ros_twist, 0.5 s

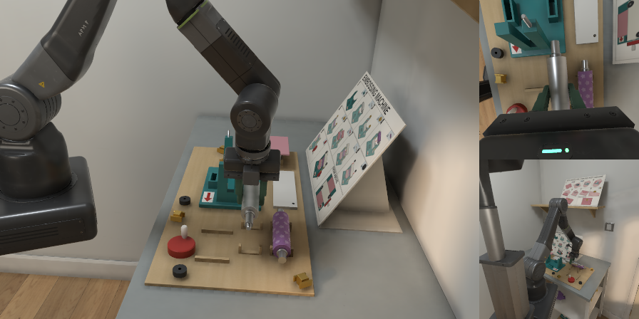R 488 -185 95, 10 21 -97, 91 -41 0, 35. Base. Camera 153 -971 600, 33 84 -44, 94 -35 3

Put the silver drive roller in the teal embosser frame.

twist: {linear: {x: 0.015, y: 0.115, z: 0.179}, angular: {x: 0.00, y: 0.00, z: 0.00}}
gripper: {position: 0.000}
cmd_vel: {linear: {x: 0.000, y: 0.000}, angular: {z: 0.000}}
